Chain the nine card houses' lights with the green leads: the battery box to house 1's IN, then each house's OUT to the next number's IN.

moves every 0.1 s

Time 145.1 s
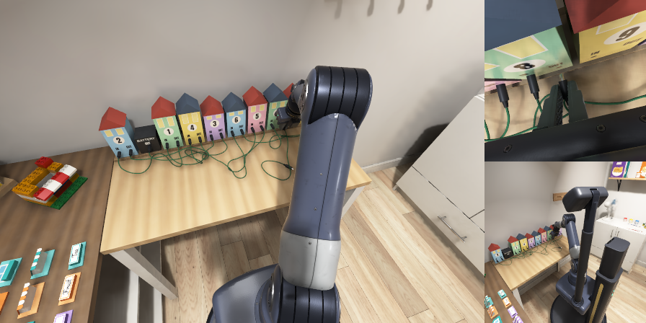C548 R541646427489591541596500527010e536552329 E484548

hold
hold
R499499503
R498499507501499501500
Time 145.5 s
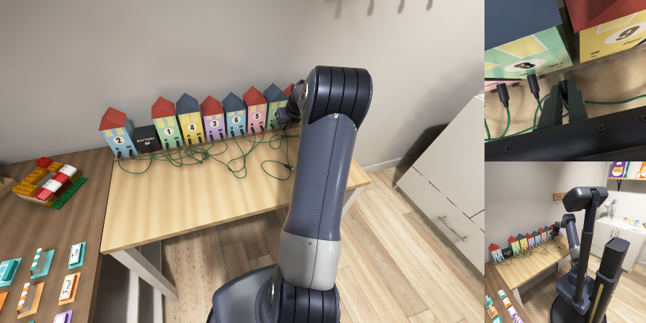C548 R541646426489591541596500527010e536552329 E484548

R498499508
R498499508500500500500
R497499509
R497499511
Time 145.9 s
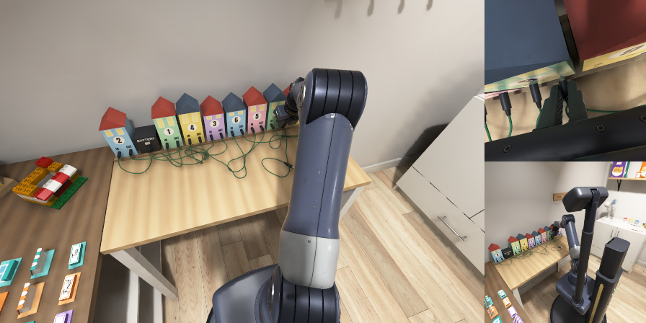C548 R540646430488591540596500527010e535555332 E484548

R497499510
hold
hold
R500499502
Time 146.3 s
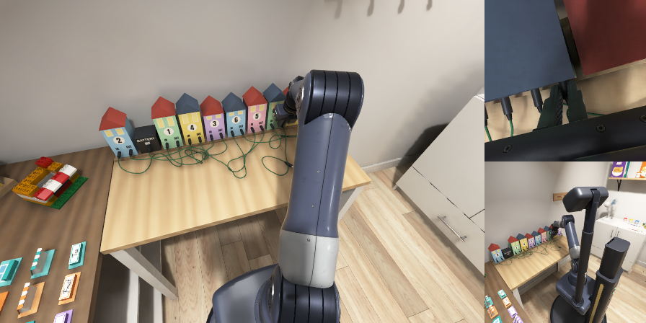C548 R540646431488591539596500528010e535555333 E484548

R500499499502500500514
hold
hold
R501500499
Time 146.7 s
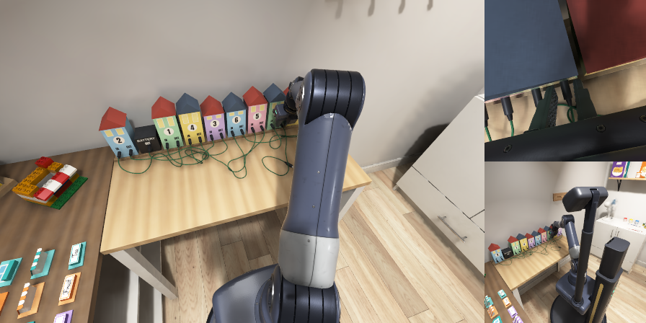C548 R540646431488591541596500528024e535555332 E484548

R501499498
R501494495
R501489490500503500504
R502486478500510500500
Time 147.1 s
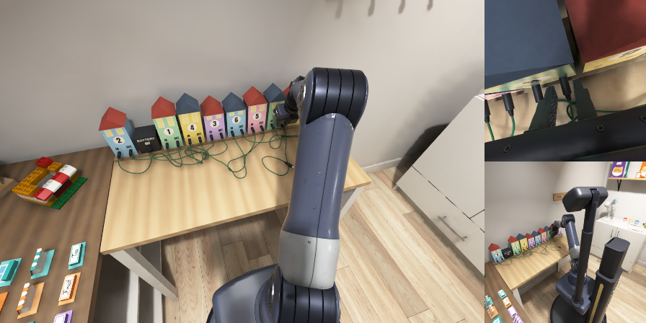C548 R540644429489591541597500526024e535553330 E484548

R501487465500518500505
R500491454500528500500
R499497447500535500500
R498499445500537500500
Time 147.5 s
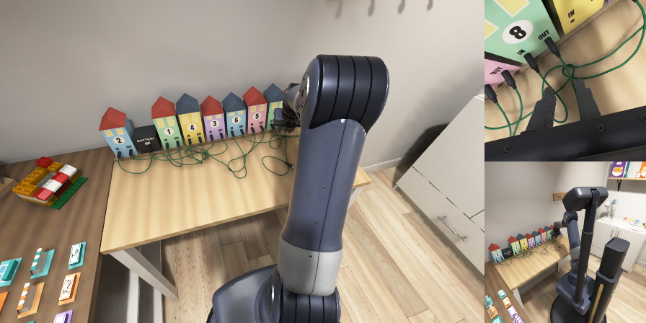C548 R540640411505590543599500488029e530542314 E484548

R498500444499537500500
R498501444499538500503
R498502441499541500500
R498505444499539500500
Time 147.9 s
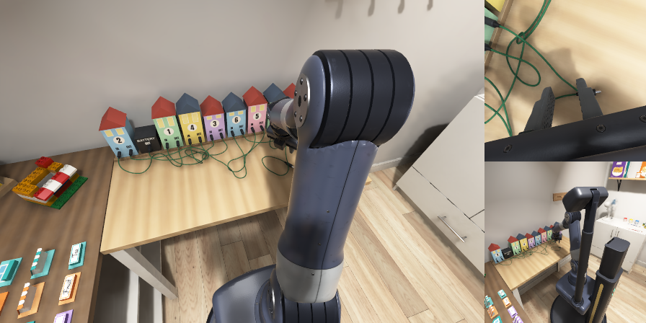C548 R539641386527590533577500436032e525535300 E484548

R499511454499532500500
R500515469499522500500
R500515484499511500500
R500511495499504500500
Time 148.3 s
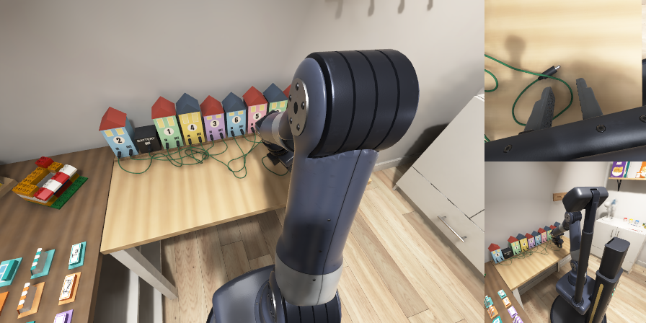C548 R539646372537590522551500414032e524535298 E484548

R500505499
R500501500
hold
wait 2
R501500501500505500500
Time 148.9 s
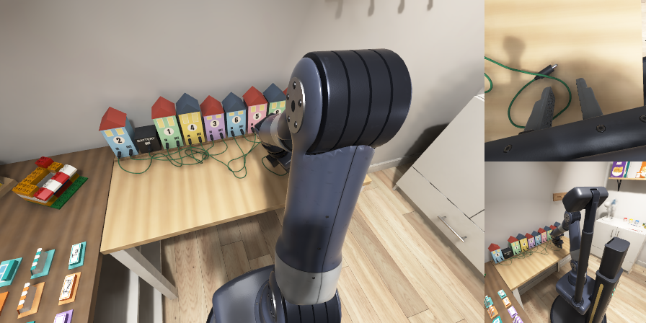C548 R539647372537591521550500413032e523535299 E484548

R501500503500512500500
R502500506500522500500
R503500508500531500500
R503500510500537500500
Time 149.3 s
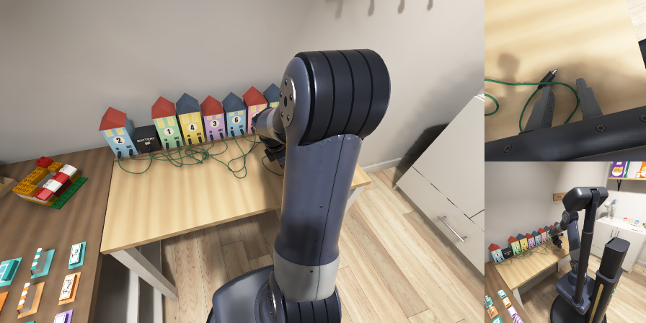C548 R540647375541591509522500402032e522538306 E484548

R503500511500539500500
R504500511500539500500
R504499510500538500500
R503499509500535500500
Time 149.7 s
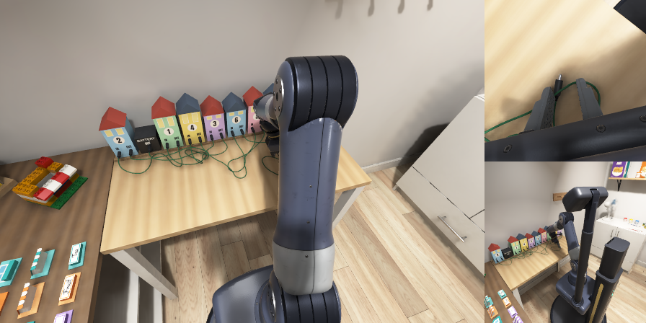C548 R541647379540591485464500407032e523545319 E484548

R503500508500531500500
R502500506500523500500
R501500504500514500500
R501499501500506500500
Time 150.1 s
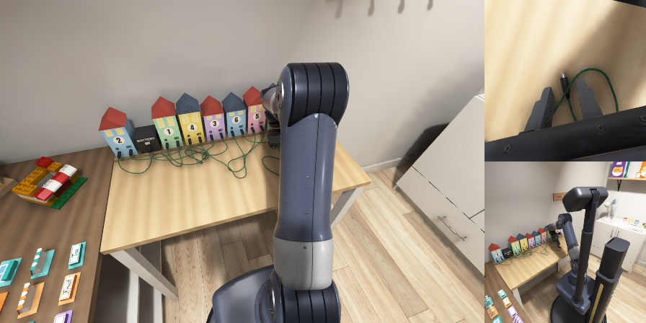C548 R542647382532590472434500425032e525550326 E484548

hold
hold
hold
R504501496500500500488
